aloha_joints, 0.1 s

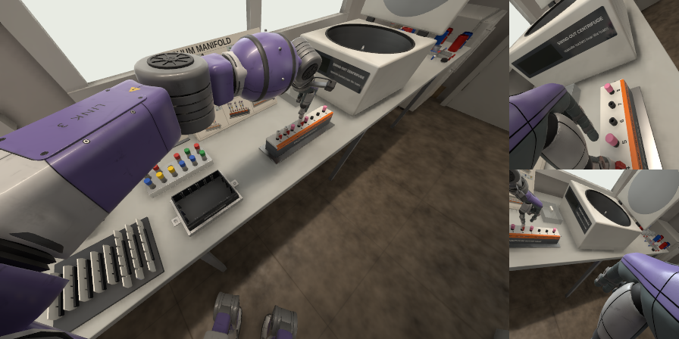R joints 48 77 33 131 89 -109 35, 358 -352 1114, 0 0 -100, 100 0 0, 96, tips 15 -12 123, 21 106 124, 4 106 125, -13 107 122. L joints 114 2 -92 45 68 -51 32, 711 -48 878, 0 0 -100, -95 32 0, 12, tips 15 -28 124, 15 -66 126, 6 -44 74, -10 -40 66. Torso joints 375. Base. Head 12 54. Camera 174 15 1244, 57 12 -81, 21 -98 0
[1.994, 0.032, -1.599, 0.778, 1.189, -0.897, 0.559, 0.13, 0.015, -0.028, 0.124, 0.015, -0.066, 0.126, 0.006, -0.044, 0.074, -0.010, -0.040, 0.066, 0.846, 1.340, 0.579, 2.288, 1.559, -1.894, 0.613, 1.00, 0.015, -0.012, 0.123, 0.021, 0.106, 0.124, 0.004, 0.106, 0.125, -0.013, 0.107, 0.122, 0.375, 0.000, 0.000, 0.000, 0.208, 0.948]

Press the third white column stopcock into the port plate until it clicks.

[1.991, 0.009, -1.592, 0.731, 1.199, -0.890, 0.529, 0.13, 0.015, -0.028, 0.124, 0.015, -0.066, 0.126, 0.006, -0.044, 0.074, -0.010, -0.040, 0.065, 0.846, 1.342, 0.579, 2.289, 1.561, -1.893, 0.615, 1.00, 0.015, -0.012, 0.123, 0.021, 0.106, 0.124, 0.004, 0.106, 0.125, -0.013, 0.107, 0.122, 0.375, 0.000, 0.000, 0.000, 0.211, 0.947]
